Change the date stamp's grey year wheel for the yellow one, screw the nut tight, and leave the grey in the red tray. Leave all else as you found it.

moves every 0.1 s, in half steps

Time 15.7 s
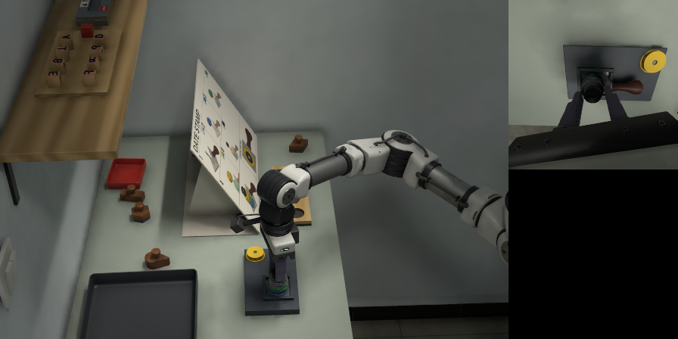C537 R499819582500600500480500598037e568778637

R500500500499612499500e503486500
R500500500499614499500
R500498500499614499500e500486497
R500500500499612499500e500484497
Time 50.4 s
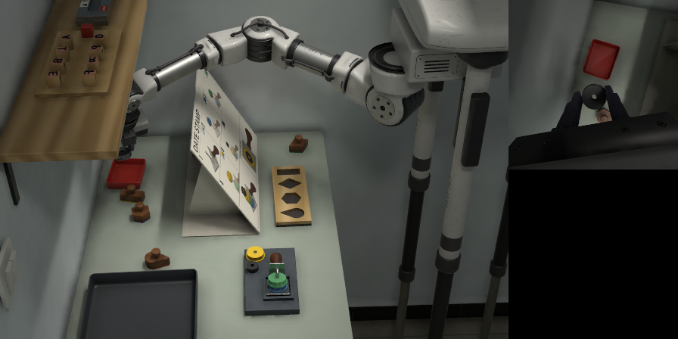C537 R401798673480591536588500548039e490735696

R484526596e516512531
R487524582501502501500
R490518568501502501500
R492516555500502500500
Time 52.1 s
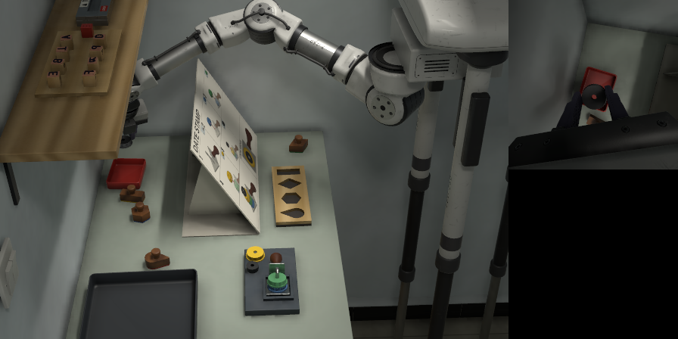C537 R398804693481591537589500546039e492722695

Re492458460
Re492462457
Re494470462
hold
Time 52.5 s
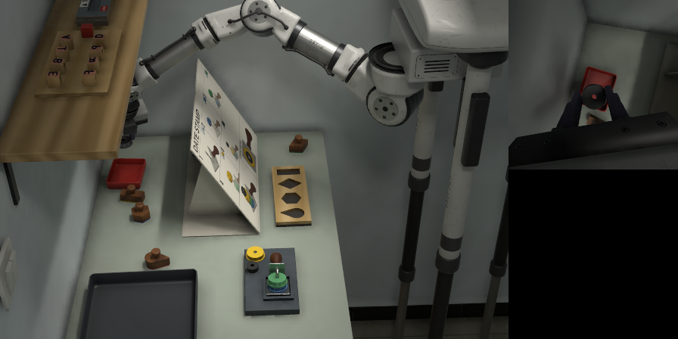C537 R398804693480591537589500546039e491714686

hold
hold
R499536501e491526508
R497568500e484558521
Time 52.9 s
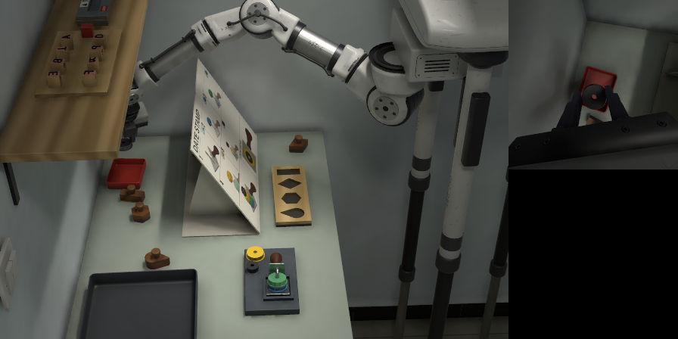C537 R398809693481591537589500546039e490716686

R496580501e484572527
R496570501500502500500e490566521
R499556501e491558517
R500544500e494548514
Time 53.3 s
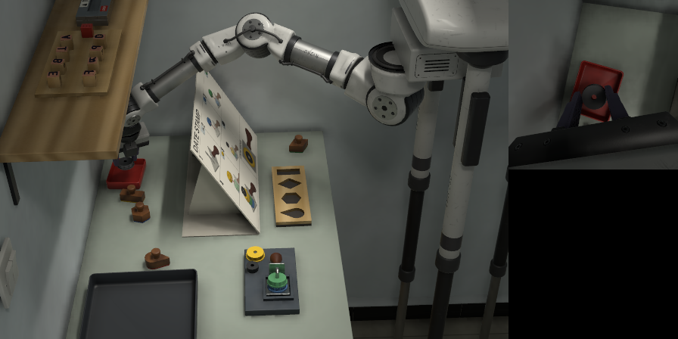C537 R398823693482591537589500545039e488730691

R499524501e501526510
R499508501
hold
hold
R500518497493500496500e498526507
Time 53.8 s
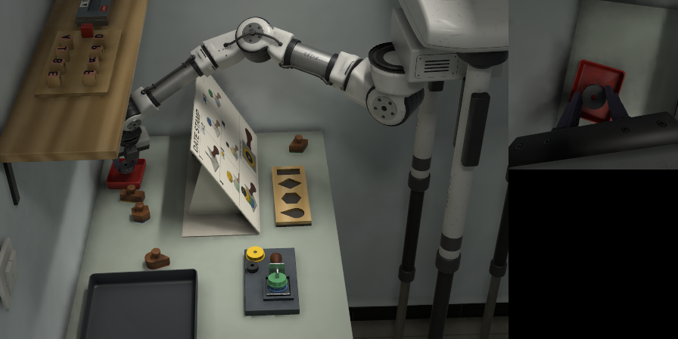C537 R397825693481591537589500545039e488734692

R499534496487502493500e500548511
R499538499
R499528499497500500510
R501516499500500500509
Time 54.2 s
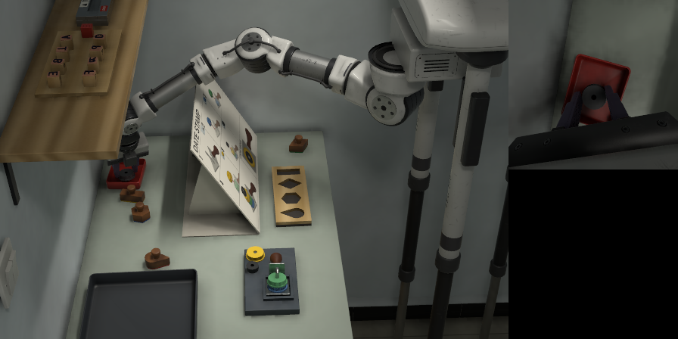C537 R397832693485594532589500545039e487741693

hold
hold
hold
hold
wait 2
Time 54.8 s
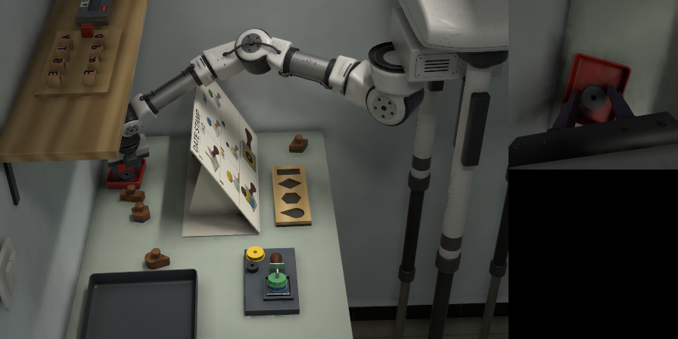C537 R397832693485594532590499544048e487742693

R500460500
R501418499
R503388497e517432509
R506382492500500500505e517428503
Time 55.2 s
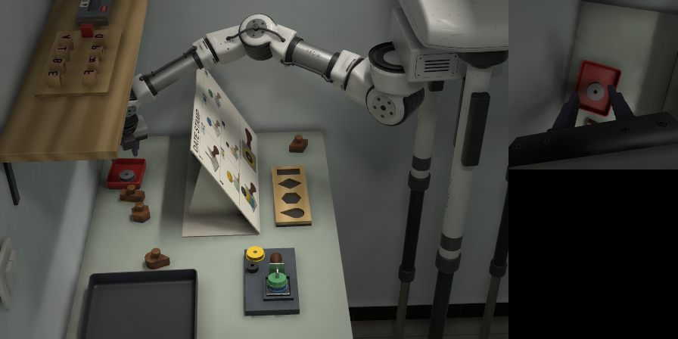C537 R398814692484593532590500544048e489733695

R509388463e516438499
R514404437e509458494
R517432408503500500500e499466479
R519460390
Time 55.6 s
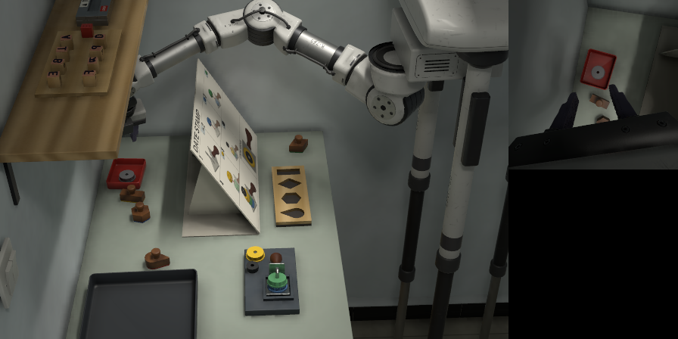C537 R400797680484593532590500545053e491722693

R522478379503500500500e481498463
R521486377503500500500e478504457
R521488377503500500500e477498444
R522488376503500500500e477492436
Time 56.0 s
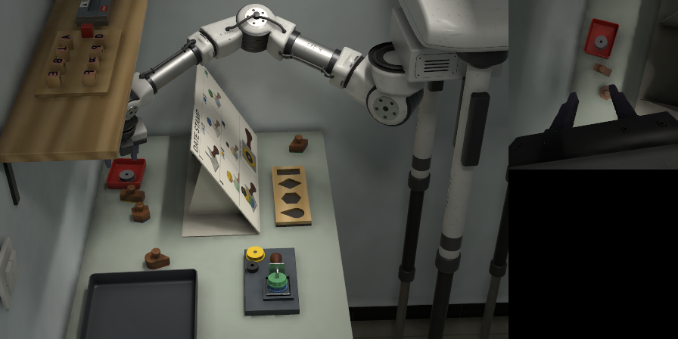C537 R405793650483592535590500545053e487721684

R522488376501500501500e477494430
R523490377503500503500e480496428
R536492382e484496432
R553496388501492499500e488500450
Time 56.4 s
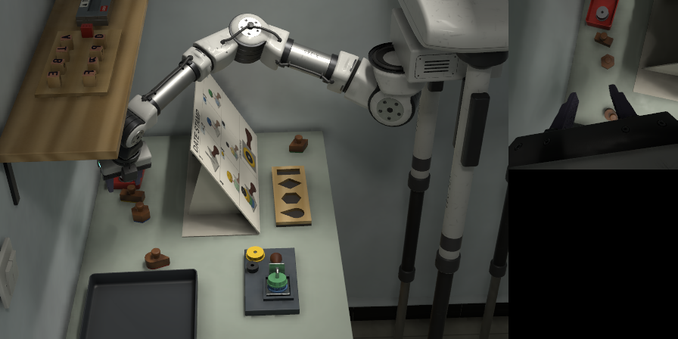C537 R411791624482591536589500545053e483720669

R573504399496458487500e494512494
R591512413491424476500
R605516430486410474500
R613518441488406479500e512506555
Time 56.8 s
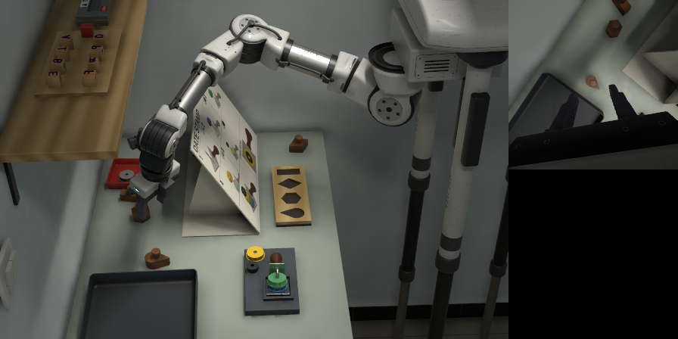C537 R431793606481596520553493585053e483722672

R618524453488406484500e515508558
R621528461486404488500e516516563
R619536480486400494500e521528577
R616542499486400500500e528534584
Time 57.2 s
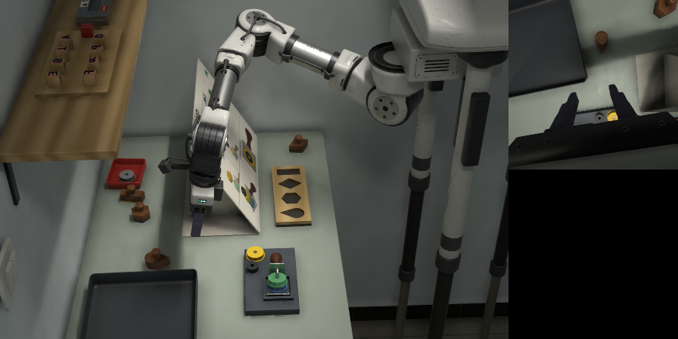C537 R453799599480598500493499600053e486725685

R611548518486404505500e538538594
R603550532486410511500e548540598
R590548536488420514500e551538593
R577544534488432514500e552528577
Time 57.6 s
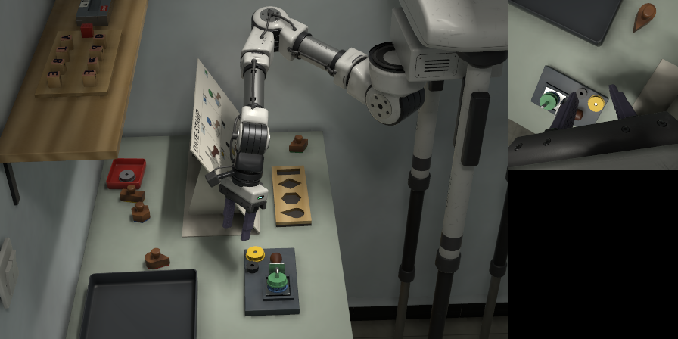C537 R477810605481595476428503569053e496733704

R563536528491444514500e547506560
R549526522493456513500e539498540
R529514513496476507500
R511506506499492501500
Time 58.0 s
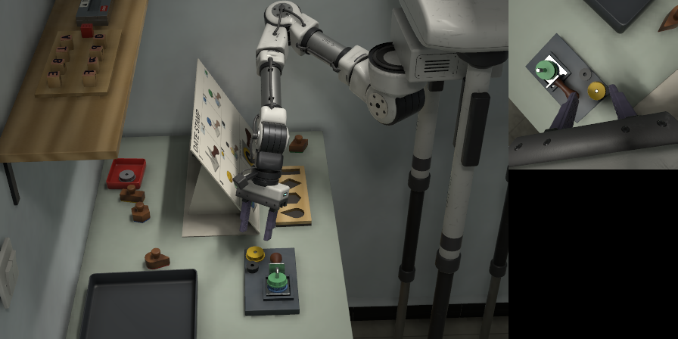C537 R486815609481593467412499548053e504734714

hold
hold
R496526499
R493550496
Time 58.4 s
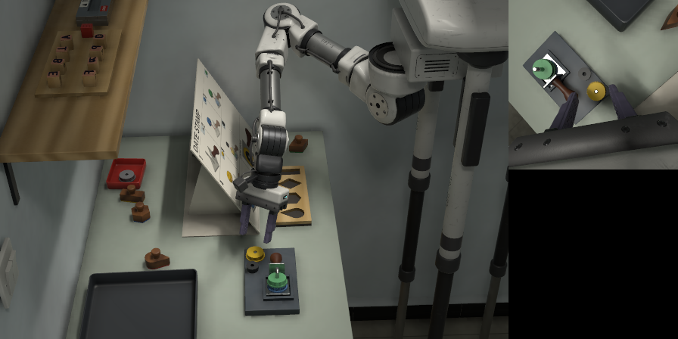C537 R485819609482593467412500548053e503735714

R493558496
R496550499
R497540500
R499532501
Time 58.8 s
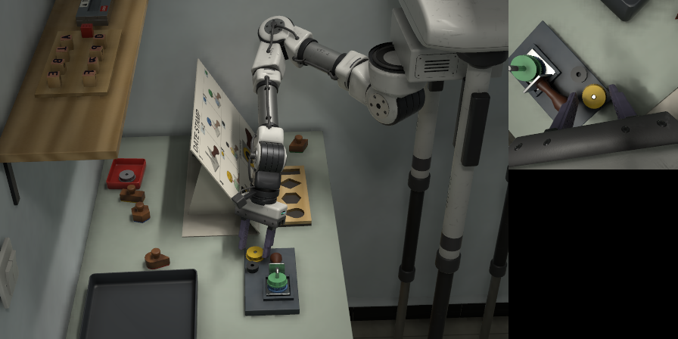C537 R484829608482593467412500548053e501743712

R500518500
hold
R500500500
R500500500500500500476
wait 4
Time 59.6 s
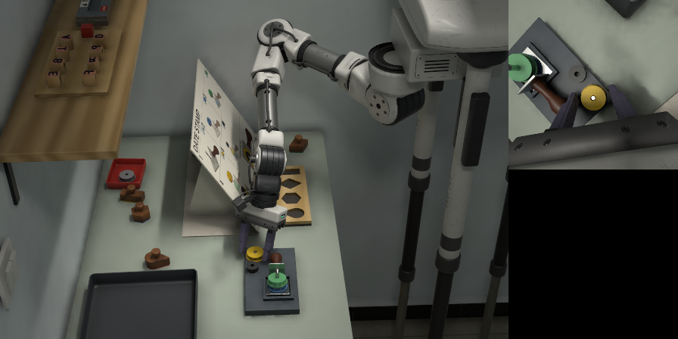C537 R484831608482593467412500548053e500745712

hold
hold
hold
hold
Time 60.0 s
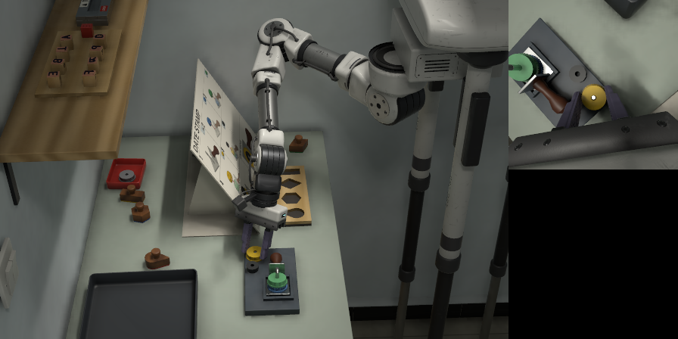C537 R484830608482593467412499548039e500745712

hold
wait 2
R500496500
R500488500
R499476501
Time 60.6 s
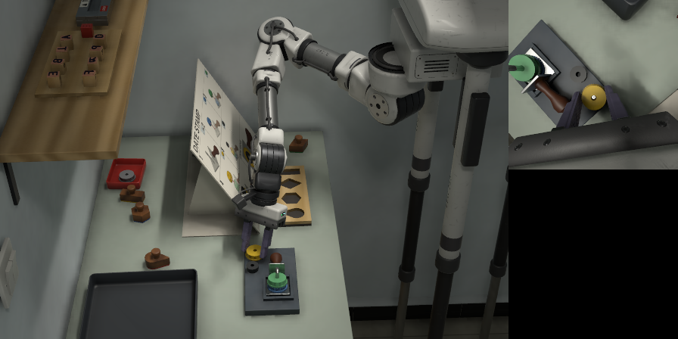C537 R484828608482593467412500548039e501744712

R500466500
R501450499
R506438492500498500500
R519444471500490500500
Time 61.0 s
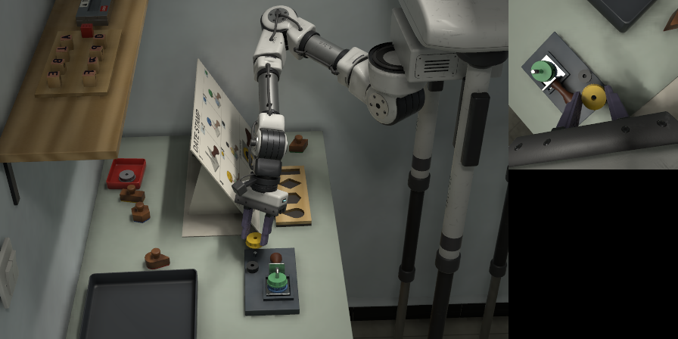C537 R485817607482593467412500547039e502737712

R532462450500482500500
R538482441501480499500
R535494444500482500500
R529498452499486499500
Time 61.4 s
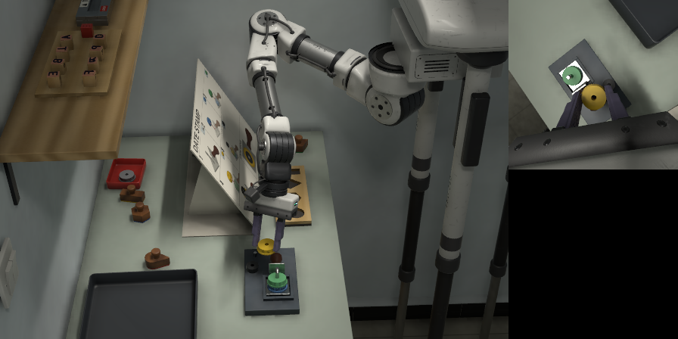C537 R492813595487593465406499534039e494734703

R523500464499488499500
R513500479
hold
hold
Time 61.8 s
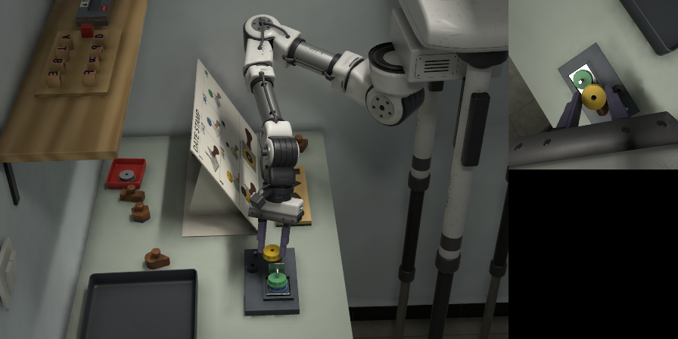C537 R495813591489593464405500531039e491735698

hold
R508500476
R515500455
R515504455
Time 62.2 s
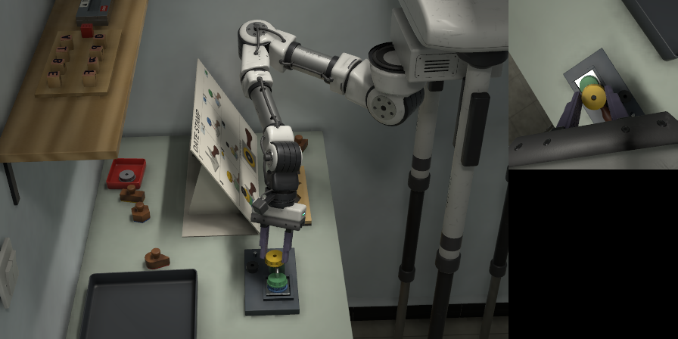C537 R497813585489593464405500531039e488736693

R510508470
R504506487499498501500
hold
R500500500500500500500
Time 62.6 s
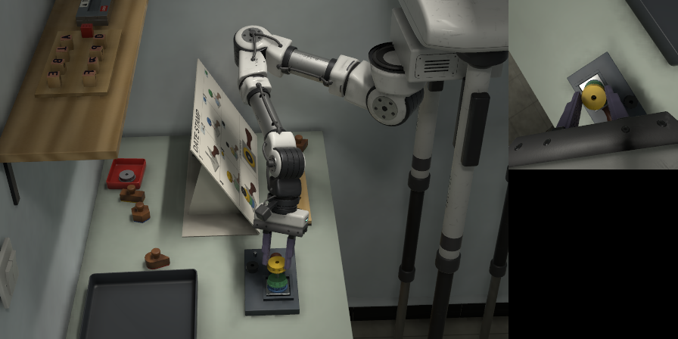C537 R497815582488593464405500530039e485738689

hold
hold
hold
R500502497
R500506497
